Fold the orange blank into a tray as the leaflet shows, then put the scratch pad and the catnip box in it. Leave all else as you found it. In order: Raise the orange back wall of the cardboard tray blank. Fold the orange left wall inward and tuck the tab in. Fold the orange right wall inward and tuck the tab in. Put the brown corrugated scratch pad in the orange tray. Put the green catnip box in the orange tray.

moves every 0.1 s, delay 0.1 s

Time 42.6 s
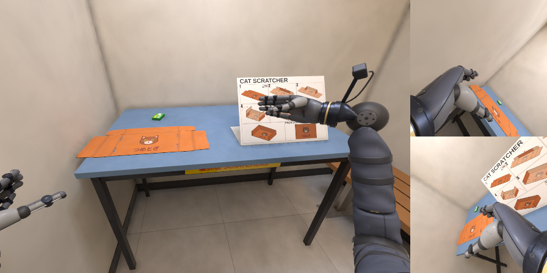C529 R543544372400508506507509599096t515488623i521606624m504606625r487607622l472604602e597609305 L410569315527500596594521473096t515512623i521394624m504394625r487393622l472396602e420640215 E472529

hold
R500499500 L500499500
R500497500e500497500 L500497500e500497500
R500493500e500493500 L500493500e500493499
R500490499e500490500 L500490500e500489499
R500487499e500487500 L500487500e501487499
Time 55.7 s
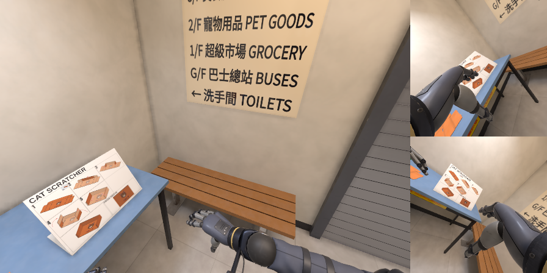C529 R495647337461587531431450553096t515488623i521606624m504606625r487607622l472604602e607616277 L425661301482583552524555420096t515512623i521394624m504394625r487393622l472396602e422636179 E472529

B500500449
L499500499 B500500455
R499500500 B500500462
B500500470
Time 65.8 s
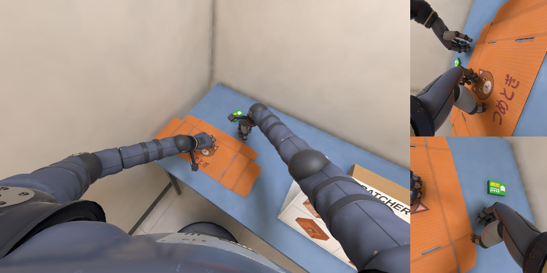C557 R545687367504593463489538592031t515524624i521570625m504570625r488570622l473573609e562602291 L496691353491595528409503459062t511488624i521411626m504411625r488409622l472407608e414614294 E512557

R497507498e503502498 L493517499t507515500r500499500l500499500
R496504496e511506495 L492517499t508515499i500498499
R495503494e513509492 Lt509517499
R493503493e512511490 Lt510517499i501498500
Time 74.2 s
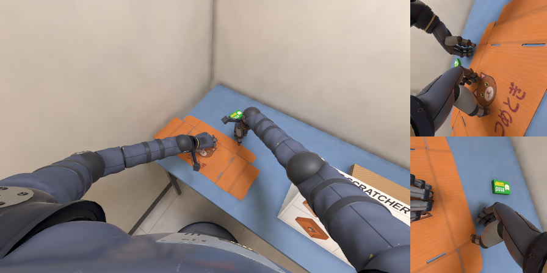C557 R540689365502593463496537593032t515523625i521570626m504570625r488571622l472573609e561604291 L497691354491595528409503459073t513498624i521410626m504410625r488409622l473407608e415614296 E512557

R494504497 Lt510503500i501499499
R494504495
R493504493 Lt511502501
R491505491
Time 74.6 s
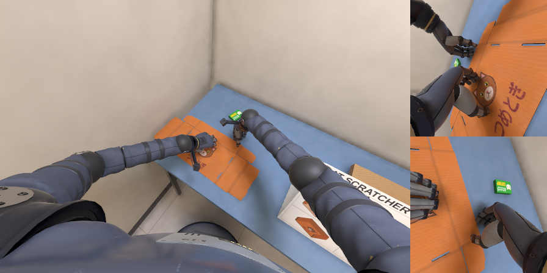C557 R538690363502593464497536593033t515523625i520572626m504570625r488571622l472573609e563606289 L497691354490595528409503459074t513498624i521409625m504410625r488409622l473407608e415614296 E512557

R490505492i501496500 Lt512502501
R491505494 L488524500t512501501
R492505496i502491499 Lt513500501i501498501
R493505498i502489498 Lt513499501
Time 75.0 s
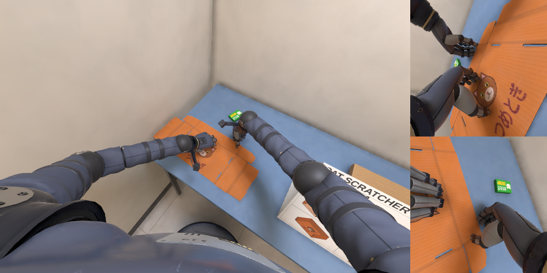C557 R537689361502594465498535594036t515523625i518578626m504570625r488571622l472573609e566608287 L497691354490595528409503459075t513500624i521411625m504410625r488409622l473407608e415614296 E512557

Ri503487498 Lt514498501
Ri503485498 Li501497500
Ri503484498 Lt514498501
Ri503483497 Lt514497501i501496500
R493504497i503481497 Lt515497501
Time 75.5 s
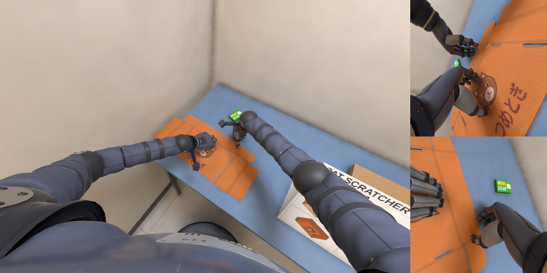C557 R537689361502594465498535593035t515523625i518577626m504570625r488571622l472573609e566608287 L497691354491595529409503459074t513499624i521411626m504410625r488409622l473407608e415614296 E512557

R492503497i503480496 Lt515496501
Ri503479496 Li500496500
R499502504500500500500i503480495 L499502503500500500500t515494501
Ri503479495 Lt515493501
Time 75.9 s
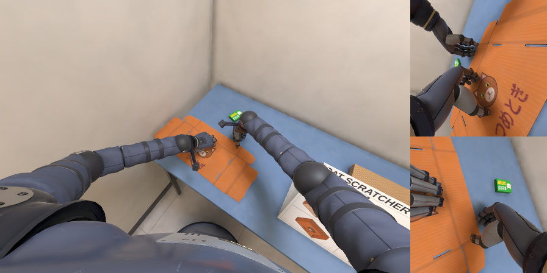C557 R537689361502593464498536593034t515523625i520575626m504570625r488571622l472573609e566608286 L497691354491595529409504459075t513501624i522410626m504410625r488409622l473407608e415614296 E512557

Ri501490497
Ri499509503 Lt505493500i499502500
R502500499i499514504 L500505499t503493500
R501499500t500496500i499517503m500504500r500504500l500504500 L500504499t501497500i500499500m500496500r500497500l500497499
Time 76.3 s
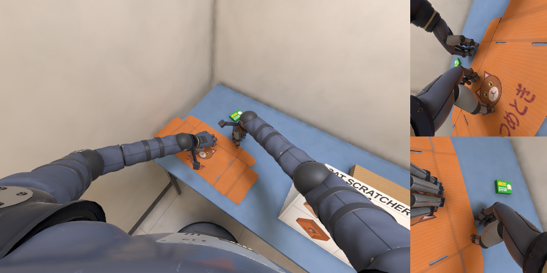C557 R537689360502593465498536593027t515523625i522560624m504570625r488571622l472573609e567608286 L497690354490595528409502459075t525499625i521408626m504410625r488409622l473407608e416613296 E512557

R500496501i499510501 L500502500t499497500
R503493502499501500500 L497500498500501498500t498497501m500497500
R508492505498503501500 L490500492500502498500t496497501
R509495506498503502500t500505499i500498500m500499500r500496500l500496500 L485500488501503498500t494498500
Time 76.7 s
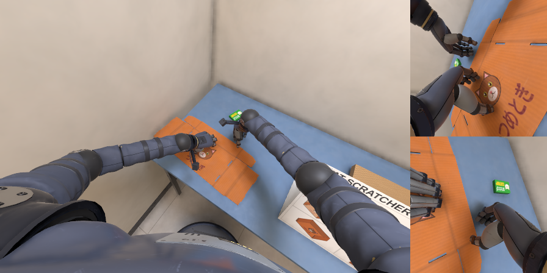C557 R538687360502593464499536593039t515520625i521573625m504574625r488575622l472576609e568608285 L496690353491596528408503461076t523498625i521406626m504406625r488406622l472405607e415613295 E512557

R505502504t501517497i500492499m500496499 L484500487501504498500t494501500
R501507501t500504500i500499500m500499500 L487502489t495502499
R500508499t501515496i500492498m500496499 L493507494t496503499
R500508499t499493501i500501500m500498500 L499511499500501500500t498503499
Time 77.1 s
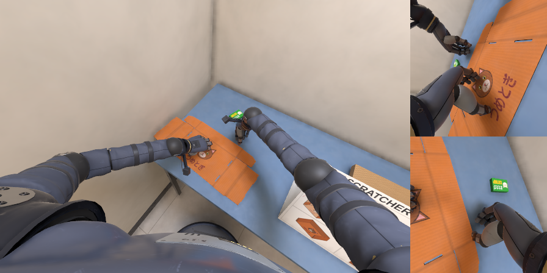C557 R540688362500593462501538593026t515529623i521569625m504572625r488571622l472572609e567607287 L491690348494596529407505464076t516497625i521406626m504406625r488406622l472404607e408611292 E512557

R499508498 L499515501t500503500
R497507498i500504501m500500501 L497518502t501502500
R494505497t500496501 L495521503t503500501
R493503496 L493522504t504498501
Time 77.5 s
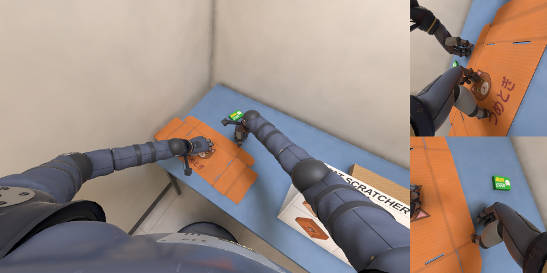C557 R539690362499593463501537593030t514524624i521569625m504570625r488571622l472572609e565607288 L492691349493595529406504465082t511504623i521407626m504406625r488406622l472404607e409612294 E512557

R493503495 Lt505496501
R493503496 Lt506494502
R492504495 Lt507494502
R491504495i501497500 Lt508492502i500497500
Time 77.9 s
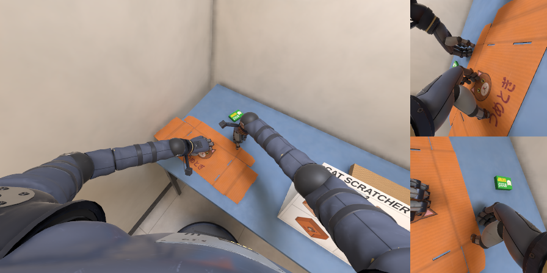C557 R537689359500593464501536593033t515524624i520574625m504570625r488571622l472572609e567609286 L493691349494595530406505465083t511505623i521408626m504406625r488406622l472404607e409612295 E512557

R492503496i501494500 Lt507494502i500497500
R493503498i502492500 Lt505489502i500501500m500502500
Ri502489499 Lt504481502i500506500m500504500
Ri502487499 Lt504472502i500511501m500506500
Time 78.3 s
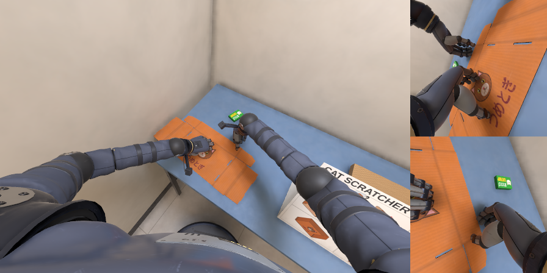C557 R537689358500593464502536593035t515524624i519577626m504570625r488571622l472572609e568611284 L493691349494595529406504465083t511506624i520408626m504407625r488406622l472404607e409612295 E512557

Ri502486498 Lt504472501i500511501m500505500
Ri502485498 Lt504476502i501509501m500502500
Ri502483497 L491522504t505482502i501507501m500499500
Ri502482497 Lt504486502i501505501m500497500
R493503499i503481496 Lt504488501i501504500
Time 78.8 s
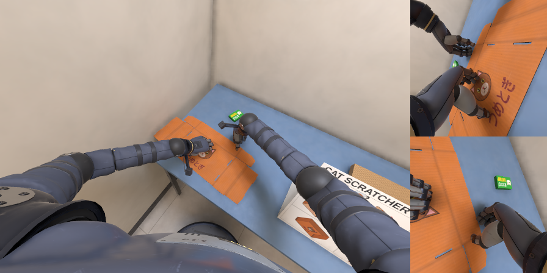C557 R537689358500593464502536593035t515524624i519577626m504570625r488571622l472572609e568610284 L493691349493595529407504465080t511504624i520407626m504412625r488406622l472404607e409612294 E512557

R493502499i503480496 Lm500498500
R493502499i503479495 Lt504485502i501505500
R492501499i502479495 Lt505486502i500503501
Ri502478494 Lt505488502i500502501m500499500
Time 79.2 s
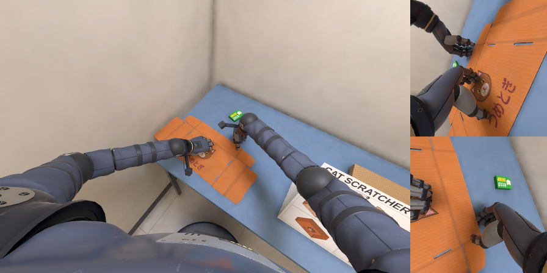C557 R537689358501593464502536593034t515524624i520575626m504570625r488571622l472572609e568610284 L493691349494595529406505465082t510506623i521408625m504409625r488406622l472404607e409612294 E512557

R492501498i501478494 Lt505490502i500500501
Ri501477494 Lt505491502m500498500
R491502498i500477494
R491502498 Lt505488502i501500500m500499500
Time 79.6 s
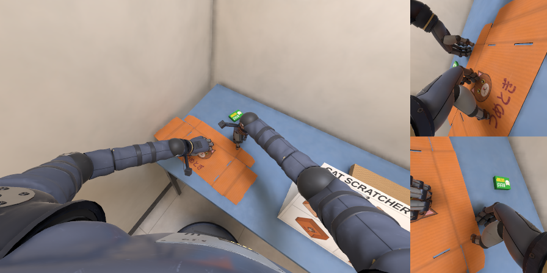C557 R537688358501593464502536593033t515524624i521573626m504570625r488571622l472572609e569610284 L493691349495595530406505466083t510507623i520409626m504408625r488406622l472404607e409612294 E512557

R491501498i500477493 Lt505484502i501502500m500502500
R492501497 Lt505481502i500503500
R492501497i500478493 Lt505482502
R492501497 Lt505485502i500502501
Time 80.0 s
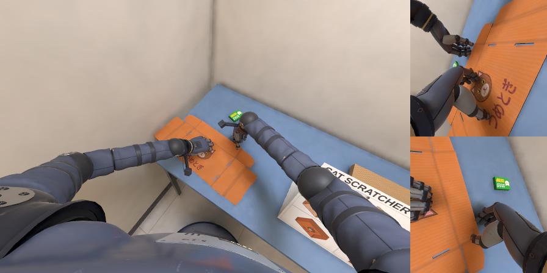C557 R537687358501593464502536593032t515524624i521571625m504570625r488571622l472572609e569610284 L492691349495595530406505466083t510507623i521409625m504409625r488406622l472404607e409612294 E512557

Ri500478493 Lt505488502i500501501m500499500
Lt505489502i500500501
R492504498 Lt505490502i500499500m500498500
Ri500477493
Lt505488502i501500500
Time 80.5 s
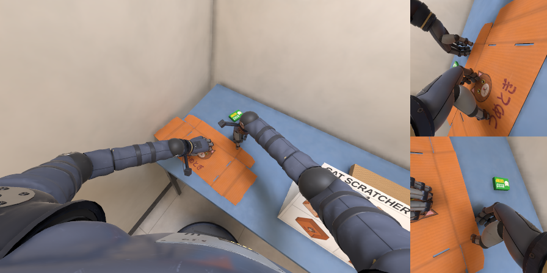C557 R537686358500593464502536593032t515523624i521570625m504570625r488571622l472572609e570610284 L493691349495595530406506466083t510507623i521410625m504408625r488406622l472404607e409612294 E512557

R491502497 Lm500501500
R489500495 Li500499501
R488498493 Lt505489502m500501500
R488497493 Lt505490502m500499500
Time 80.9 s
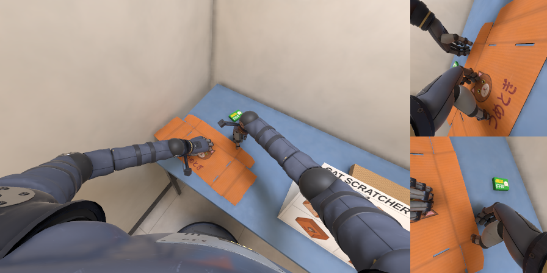C557 R536685357501593464503536593031t515523624i522569625m504570625r488571622l472572609e570611283 L492691349495595530406506466083t510507623i521410625m504408625r488406622l472404607e409612294 E512557

R488497492 Lt506489502m500499500
R487496491 Lt506486502i500500501m500501500
R486498489498501502500i499481494 Lt506483502i500502500
R484501487501507501500 Lt506480502i500503500m500502500
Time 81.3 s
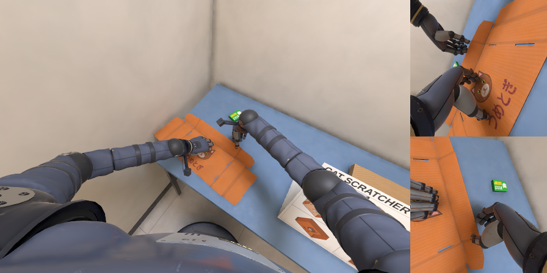C557 R535681356500594465502535594030t515523624i522567625m504570625r488571622l472572609e573611282 L492691349496595530406506466083t509507623i521410626m504408625r488406622l472404607e409612294 E512557

R485504485504511500500i499487496 Lt506479502i500504500m500502500
R485505483505512500500i500491497 Lt506482502i500503500m500501500
R485506482504513499500i501494499e501512484 Lt506486502i500502501m500499500
R485507483504514498500i501499501 Lt506488502i500501501
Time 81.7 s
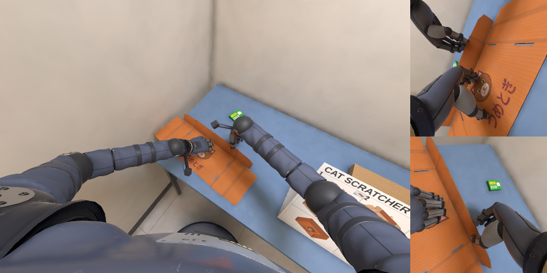C557 R529678351495597475519525595024t515524624i521555621m504570625r488571622l472572609e575615277 L493691349495595530406505466082t509506623i521408625m504410625r488406622l472404607e409612295 E512557

R485505487506514498500i501503502 Lt506490502m500498500
R484505488507515498500i500505502 Lt506491502i500499500
R483506489507515497500i500506502 Lt506489502i500501500
R483508489506515496500i500506501 Lt506486502i500502500
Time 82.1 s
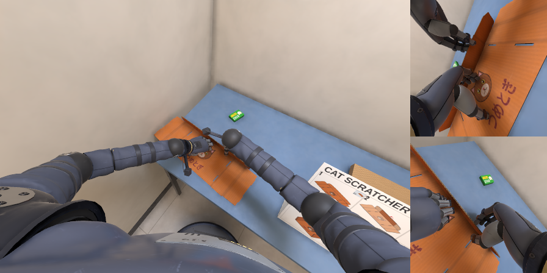C557 R524679345494599485537516591027t515524624i522560624m504570625r488571622l472572609e573620271 L493691349495595530406506466083t509506623i521409626m504408625r488406622l472404607e409612295 E512557

R483511490506515495500i500504501 Li500501500
R484513492506514495500i500503500 Lt506487502
R487509495505511496500 Lt506489502i500500501
R494498501 Lt506491502
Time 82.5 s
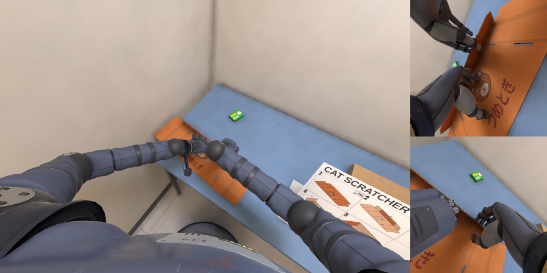C557 R519681341499600499559501581035t515524624i521573626m504573626r488571622l472572609e564624267 L492692349494595530406505466082t508505623i520408625m504408625r489409622l472405607e409612295 E512557

R503486508499502500500t500492500i500503500m500504499r500507500l500508500 Lt507493502i501500501m500499500
R514477513500502499500t500491500i500504499m500505498r500508499l500509500e512494508 Lt507492502i501500500
R522479512501504496500i499506500m500507499 Lt506487502i500501500m500501500
R521490508504506492500i500503500m500503500r500503500 Lt506482502i500503500m500502500
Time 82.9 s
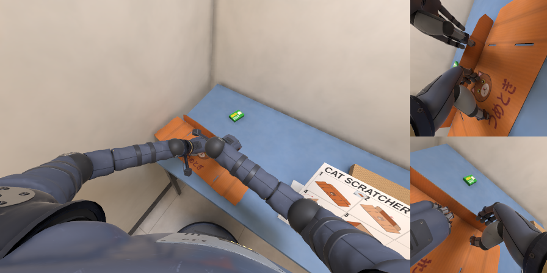C557 R521674342501600501562498578043t515518624i521576625m504577625r487576622l472579609e565624268 L493691349495595530406506466083t509507623i521409626m504407625r488406622l472404607e410612294 E512557

R519499505505509489500m500500501 L493520505
R519502503506510487500m500499500 L493517505t506485502i500502501
R525504500505508489500m500499500 L493515505t506488502i500501501m500499500
R535510494502505493500 Lt506491502
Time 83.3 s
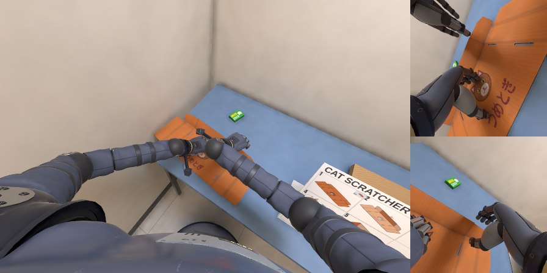C557 R530671343516598508570483569050t515515624i521579625m504579625r487579622l472581609e565623268 L492691349494595530406505466082t509505623i521408625m504409625r488406622l472404607e409612294 E512557

R541514490e529502485 L495515504t505492502i500501500m500498500
R536516489500501499500e529501484 Lt504493502
R524514492 Lt504490502i500502500m501500500
R510509498 Lt505486502i500503501m500501500
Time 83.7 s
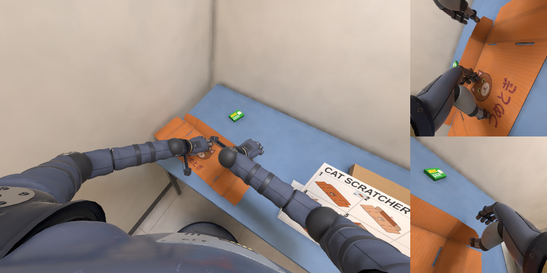C557 R547676337523597510572477566050t515515624i521579625m504579625r487579622l472581609e575624262 L492691349494595529406505465083t510506623i521408625m504407625r488406622l472404607e408612294 E512557

Lt505482502i500505501m500503500
R500502503 Lt505481502
Lt505481502i500506500
R501505502500497501500 Lt505482502
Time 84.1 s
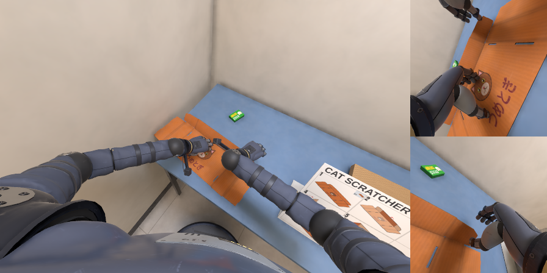C557 R549677337523597510572476565050t515515624i521579625m504579625r487579622l472581609e577624260 L492691349494595529406505465081t511504624i521407626m504410625r488406622l472404607e409612294 E512557

R500513501502491502500 Lt505484502i500506500
R500519499503487502500 Lt505487502i500504501m500499500
R500521498503485503500 Lt504489502i500503501m500498500
R497520497502487503500 Lt504491501i500502500
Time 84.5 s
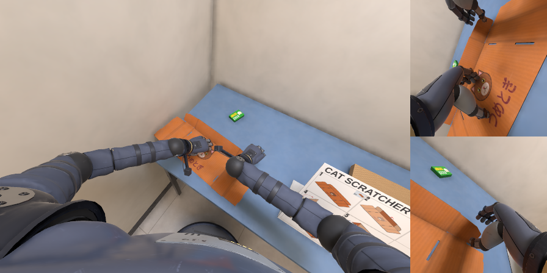C557 R548682336519597516563476574050t515515624i521579625m504579625r487579622l472581609e581625257 L492691349494595529406504465081t511504624i521407625m504410625r488406622l472404607e409612294 E512557

R492520493501493502500 Li500502500
R486515488 Lt505487502i500504501
R481504484499501501500e493505494 Lt505488502i500503501
R478495483498502501500e492504496 Lt505490502i500502501
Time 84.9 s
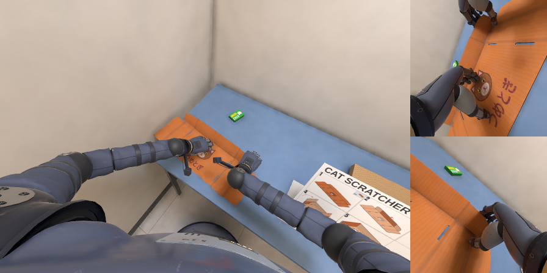C557 R544688331515597519556476579050t515515624i521580625m504579625r487579622l472581609e583626252 L492691349494595529406505465082t510505623i521408626m504408625r488406622l472404607e409612294 E512557

R475492488498502502500e487505499 Li500502500
R472491495498502502500i499497500e482505503 Lt505489502
R471492503497503501500e478504509 Lt505487502i500503500
R472493511497503501500 Lt505488502
